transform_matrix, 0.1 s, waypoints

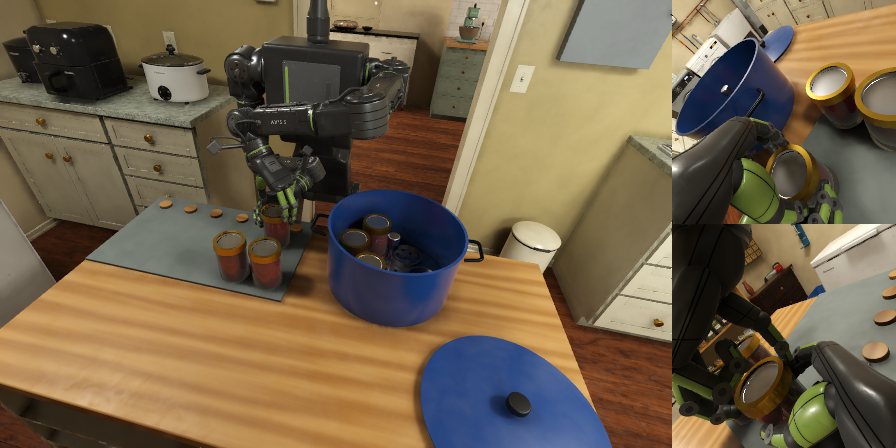R 392 -19 76, 91 28 -31, 29 -96 -1, 61, tips 16 9 124, 23 85 125, 6 85 125, -10 43 56, -22 42 51. L 398 -17 113, 0 1 -100, -47 -88 -1, 64, tips 16 -8 125, 24 -87 125, 6 -86 125, -9 -40 62, -21 -39 56. Base. Camera 1049 237 596, -79 -12 -60, -19 98 5
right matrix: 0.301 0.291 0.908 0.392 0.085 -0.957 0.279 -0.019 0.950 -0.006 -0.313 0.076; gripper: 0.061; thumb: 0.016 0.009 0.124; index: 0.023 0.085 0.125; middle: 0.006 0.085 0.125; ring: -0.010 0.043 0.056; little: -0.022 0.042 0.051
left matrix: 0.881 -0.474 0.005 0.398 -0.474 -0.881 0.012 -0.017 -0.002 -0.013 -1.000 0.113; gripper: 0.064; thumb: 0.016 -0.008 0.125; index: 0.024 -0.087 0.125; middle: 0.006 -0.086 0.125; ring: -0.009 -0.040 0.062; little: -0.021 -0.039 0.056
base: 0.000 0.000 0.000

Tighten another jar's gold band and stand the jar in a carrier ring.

right matrix: 0.281 0.468 0.838 0.392 0.137 -0.884 0.448 -0.020 0.950 -0.010 -0.312 0.076; gripper: 0.047; thumb: 0.017 0.042 0.118; index: 0.023 0.070 0.124; middle: 0.006 0.069 0.122; ring: -0.010 0.042 0.057; little: -0.021 0.041 0.052
left matrix: 0.495 -0.869 0.011 0.398 -0.869 -0.495 0.012 -0.017 -0.005 -0.015 -1.000 0.112; gripper: 0.049; thumb: 0.018 -0.050 0.115; index: 0.022 -0.064 0.123; middle: 0.006 -0.065 0.120; ring: -0.010 -0.040 0.058; little: -0.021 -0.040 0.053
base: 0.000 -0.001 0.000
